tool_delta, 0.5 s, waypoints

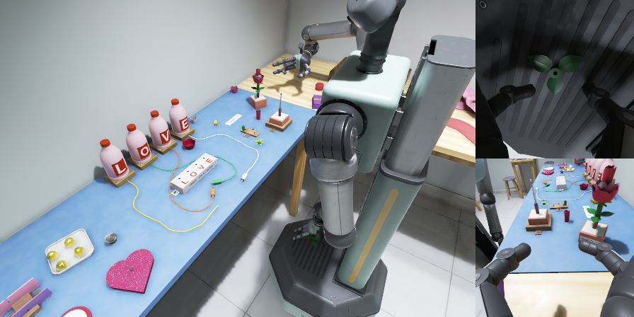R 241 578 1287, -54 25 -80, -83 -1 56, 60, tips 0 -40 137, 23 102 129, 0 38 139, -23 103 129. L 331 1212 765, 0 100 0, 97 0 -25, 59, tips 0 46 144, 23 -101 131, 0 -31 132, -23 -102 129. Base. Camera 1492, -3 65 76, 100 4 0

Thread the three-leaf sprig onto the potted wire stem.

R500500500500500500501t500500500i500500501m500500500r500499500 L498499500500500492474t500482485i500498498m500508498r500500500 B500500500
